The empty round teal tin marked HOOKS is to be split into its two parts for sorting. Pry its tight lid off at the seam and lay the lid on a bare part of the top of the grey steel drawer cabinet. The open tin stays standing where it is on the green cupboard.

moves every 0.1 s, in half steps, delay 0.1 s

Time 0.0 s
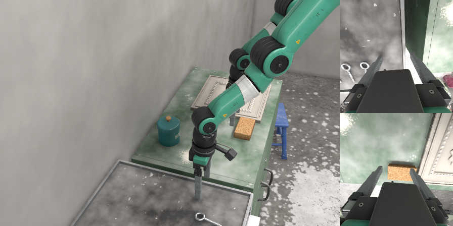C535 R554714534500600500536500593080e595610548 L517714446500600500536500593080e559610458

hold
R494500503500502503500 L479496510497502509500
R486500506497504509500 L447488526495506523500
R478500512495506514500 L427478552493510535500
R472498517493506518500 L428470577494510544500
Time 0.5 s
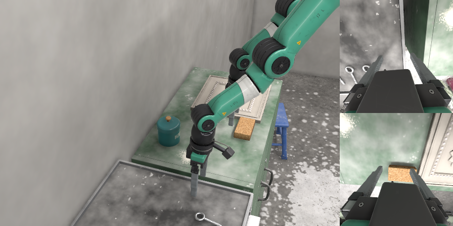C535 R553714535497600499537502593080e596611549 L512713448493600498538504593080e560612459

R469494520493508521500 L443466601499510547500
R466488523493510524500 L462466619503508548500
R468480527493510527500 L478468632511506547500
R471474530492512528500 L492470637515504545500
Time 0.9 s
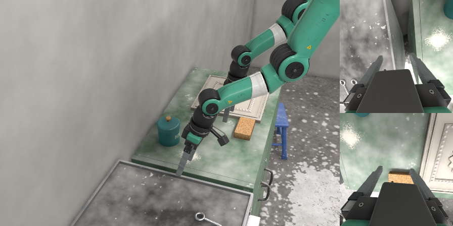C535 R548713538485599496541510591080e603616553 L503708465467594498540516590080e574620468

R474466533493512530500 L501472640522504544500
R478458534493512530500 L506472640527504541500
R482450536495510531500 L510472636530506538500
R488446536495510528500 L513470633533508535500
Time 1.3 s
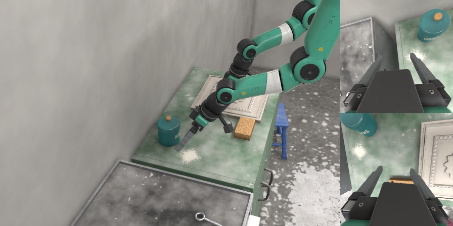C535 R543707543468595493545521587080e615622558 L502703488445583509538515591080e589624472

R492444534496510527500 L514468623534508533500
R495442531498510525500 L516468610534510533500
R499444530497510523500 L514466595533510535500
R502448527497508520500 L512466579532510536500
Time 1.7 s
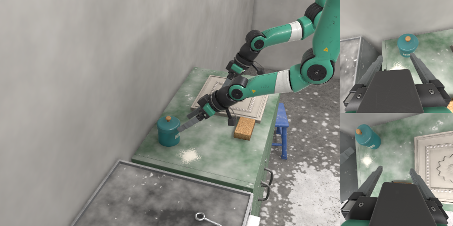C535 R542697549453588493545530584080e627625561 L505698508431567526540505591080e596625473

R500460520497506514500 L509472556524508529500
R502478510 L506482531
R500492503
R500498500500500503500
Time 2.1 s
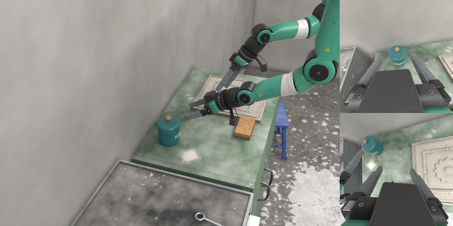C535 R542691552447584494546535582080e634625563 L506693517423552537543500590080e598625472

hold
hold
hold
R500502500 L501502501
R500512500e497510500 L500510500e500510500
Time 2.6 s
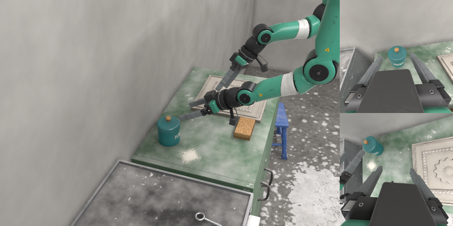C535 R542691552446584494545535582080e635625563 L506693517423552537544500590080e598625472

R500526500e497524500 L500526500e500524500
R500544500e497540500 L500544500e497540500
R500558500e497548500 L500558500e493548504
R500560500e497552500 L500562500e493552504
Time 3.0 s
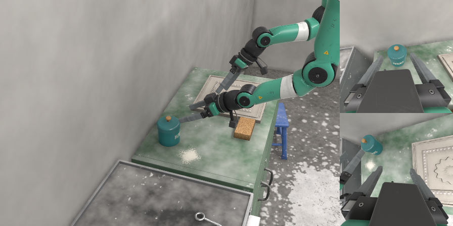C535 R542695552446584494545535582080e634629563 L506697517423552537544500590080e598629473

R500560500e497552500 L500560500e494552503
R500554500e497552500 L500554500e499552501
R500550500e500552500 L500550500e501552499
R499548501e500552500 L500550500e501552499
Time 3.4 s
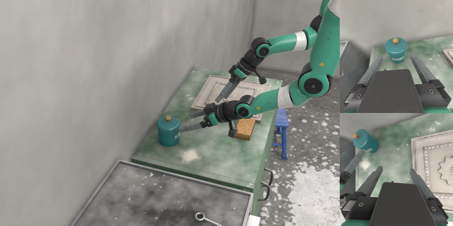C535 R542705552446584494545535582080e634637563 L506707517423552537544500590080e597637473

R500550500e500552500 L500552500e501552499
R500548500e500552500 L500548500e504552499
R500536500e503550500 L500536500e510552496
R500520500 L500520500e510534496
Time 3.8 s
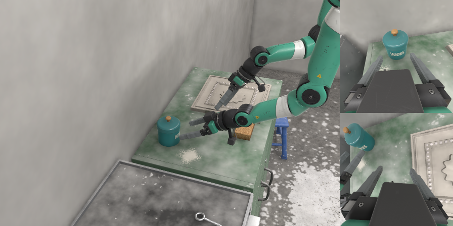C535 R542714552446584494545535582080e634646563 L506716517423552537544500590080e597646473

hold
hold
hold
hold
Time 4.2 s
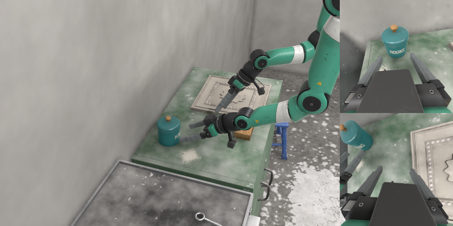C535 R542716552446584494545535582080e635651563 L506718517423552537544500590080e598651472

hold
L483504509501500504500
L466508517503500506500
L452510523503500508500
L451508525502500507500
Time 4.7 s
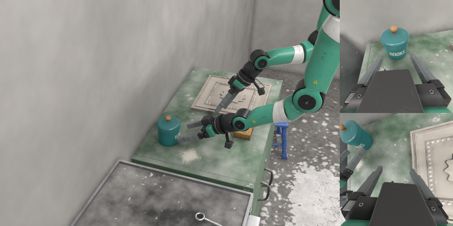C535 R542716552446584494545535582080e635650563 L503719519422550538544500590080e595650474

L456506522503500506500
L463502517501500504500
L475496512501500504500
L486490506501500504500
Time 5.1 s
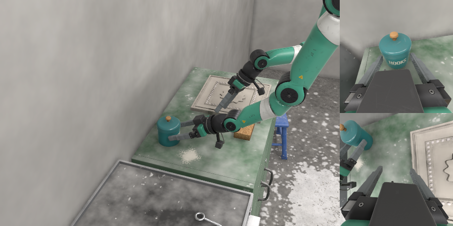C535 R542716552446584494545535582080e635650563 L495720523420546539544500590080e584648479

L496486501501500504500
L499486501503500506500
L500486500
L499486501503500506500
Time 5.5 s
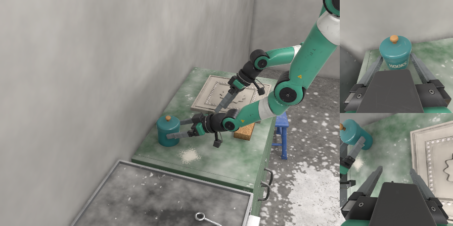C535 R542716552446584494545535582080e635650563 L494718523419544539544500590080e583647480

hold
L500494500
hold
hold
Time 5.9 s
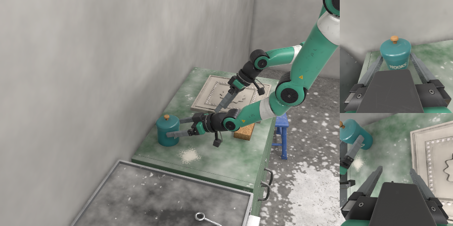C535 R542716552446584494545535582080e635650563 L494716523418542540544500590080e584648479

L500500500
hold
hold
L500506500499500499500
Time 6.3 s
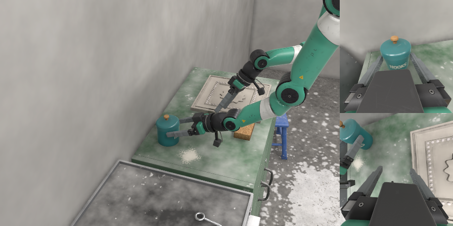C535 R542716552446584494545535582080e635650563 L494716523418542540544500590080e584648479

L501512499499500496500
L510514496497500494500
L521508490496500490500
L527494487494500489500
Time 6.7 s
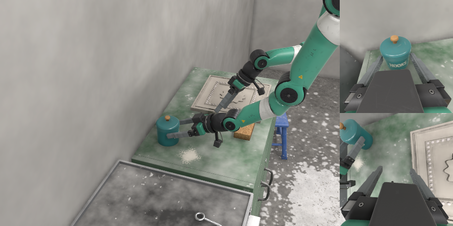C535 R542716552446584494545535582080e635650563 L495718523419544539544500590080e584648479

L528476485493500485500
L517456491493500485500
L506442497493500482500
L487442507491500483500
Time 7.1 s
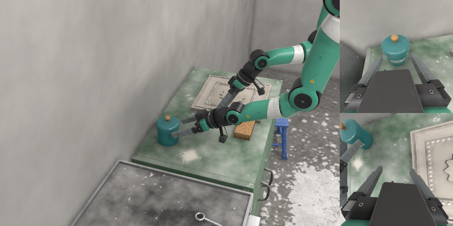C535 R542716552446584494545535582080e634650563 L499713521424553537544500590080e593650475

L472450515491500483476
L459470522494500489500
L451488525498500493460
L456502522500500497460
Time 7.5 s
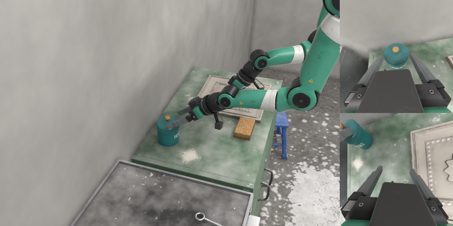C535 R542716552446584494545535582080e635650563 L494706523428561535544500590073e592650476

L465508516499500499470
L479506510
L489504506500500500500
hold
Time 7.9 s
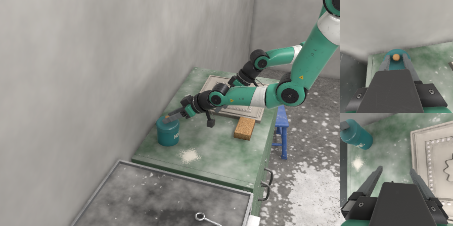C535 R542716552446584494545535582080e635650563 L489707526429561535544500590036e584648479

L500500500
hold
hold
L500500500500500500464
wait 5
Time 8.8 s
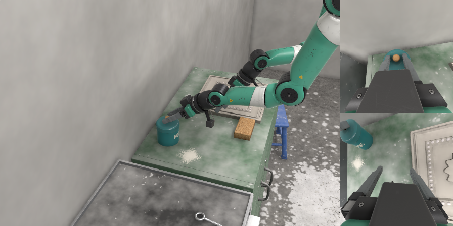C535 R542716552446584494545535582080e635650563 L488707526429561535544500590036e584648479

hold
hold
L500496500
L500490500
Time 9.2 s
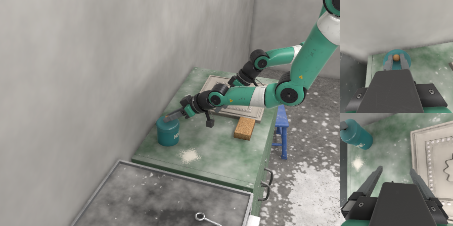C535 R542716552446584494545535582080e635650563 L488707526429561535544500590020e584648479

L500478500
L500464500
L500454500
L500450500
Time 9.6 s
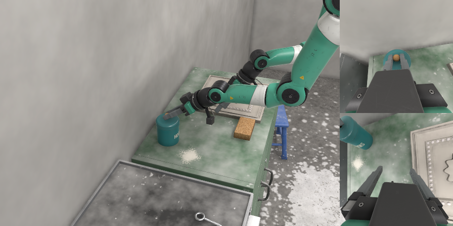C535 R542716552446584494545535582080e635650563 L488703526429561535544500590020e585648479

L500458500
L500472500
L500488500
hold
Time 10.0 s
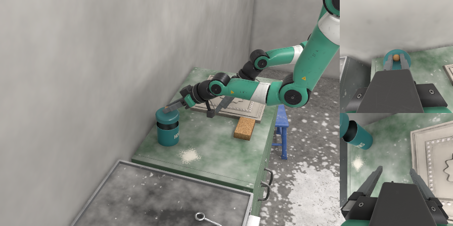C535 R542716552446584494545535582080e635650563 L489696526429561535544500590020e586648478

hold
L491500472500494500500
L482500441500486500500
L473500404500478500500
L466500383500472500500
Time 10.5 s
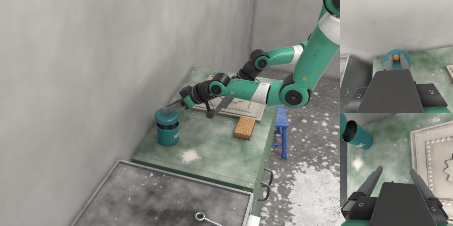C535 R542716552446584494545535582080e635650563 L487696522428561533541500591020e587649477

L463500372499468501500
L461500365499468501500
L463500363499468501500
L463500363500468500500
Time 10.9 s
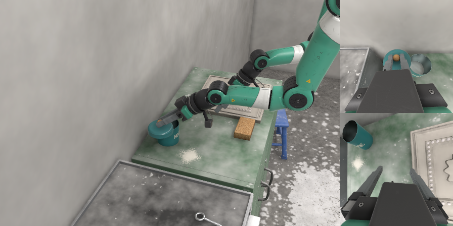C535 R542716552446584494545535582080e635650563 L482696502424561521526500597020e587649474

L461500365500466500500
L463500366500466500500
L464500365499468499500
L466500366497470500500
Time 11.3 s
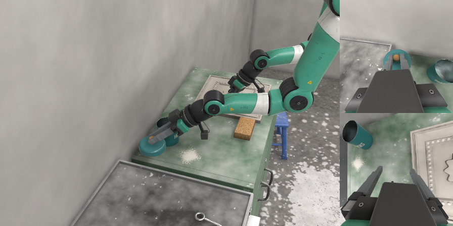C535 R542716552446584494545535582080e635650563 L475696479421561506507499600020e584648471

L466506372497472500500
L469518383499474501500
L475538406500480500500
L481552428500484500500
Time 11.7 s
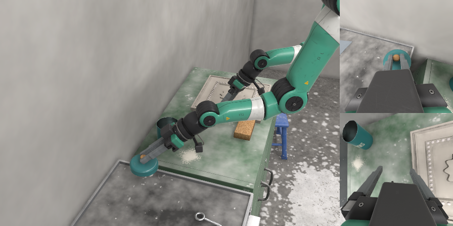C535 R542716552446584494545535582080e635650563 L469697457421561493491500600020e578646468

L488554455
L494546475499494499500
L498536487
L500528494
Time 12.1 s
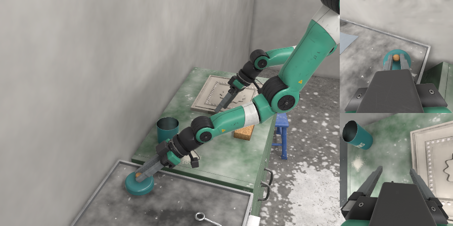C535 R542716552446584494545535582080e635650563 L467706448422561487484500599020e570643465

L500518500
hold
L503506503
hold
